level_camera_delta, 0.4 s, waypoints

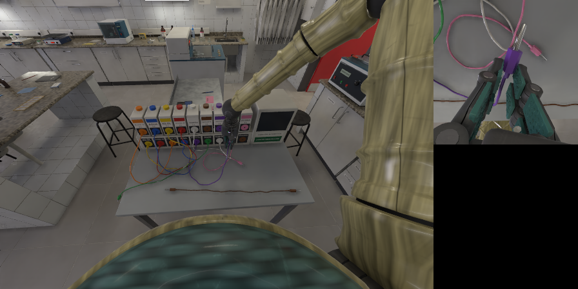R 69 587 541, 2 100 4, 96 -1 -27, 16. Camera 776, 0 74 67, 100 0 0

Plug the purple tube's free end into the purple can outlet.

R460498546501466500484
